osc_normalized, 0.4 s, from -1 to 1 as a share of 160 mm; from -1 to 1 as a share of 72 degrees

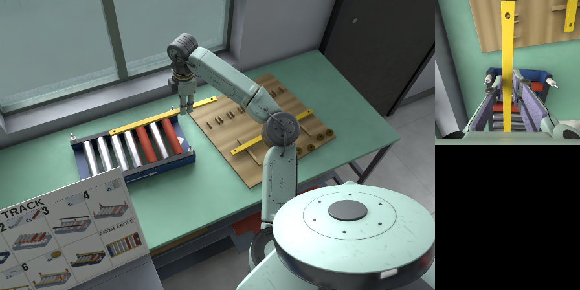R 787 -168 139, 0 0 -100, -96 28 0, 17. Base. Camera 132 344 1083, 40 -42 -81, -67 -74 5

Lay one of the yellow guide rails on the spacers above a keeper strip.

[0.289, 0.462, -0.017, 0.003, 0.000, -0.024, 0.86, 0.000, 0.000, 0.000]
